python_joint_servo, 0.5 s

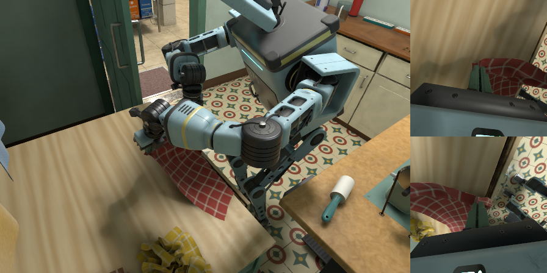R joints 100 11 -77 108 69 -99 138, 419 34 298, 11 10 -99, -71 -69 -15, 2. L joints 119 35 -98 88 96 -63 -15, 592 122 300, 14 -32 -94, -92 -38 -1, 2. Torso joints 388. Base. Camera 660 801 974, -28 -68 -68, -94 34 4
right.servo_j([1.744, 0.194, -1.339, 1.891, 1.202, -1.728, 2.407])
right.gripper.move(0.002)
left.servo_j([2.085, 0.603, -1.714, 1.544, 1.672, -1.093, -0.266])
left.gripper.move(0.002)
torso.move(0.388)
base.move(0.000, 0.000, 0.000)

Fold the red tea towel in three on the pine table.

right.servo_j([1.866, 0.195, -1.272, 1.986, 1.263, -1.761, 2.626])
right.gripper.move(0.000)
left.servo_j([2.185, 0.636, -1.660, 1.590, 1.717, -1.142, -0.219])
left.gripper.move(0.000)
base.move(0.000, 0.000, -0.001)
